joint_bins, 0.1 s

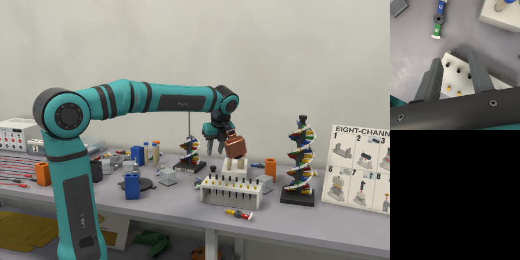R joints 17 -9 106 20 77 102, 587 -87 177, 20 29 -94, 84 -55 1, 35. Base. Camera -494 -777 590, 78 57 -25, 58 -81 -1

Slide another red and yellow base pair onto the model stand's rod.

138 129 129 126 133 108 81 128 128 128
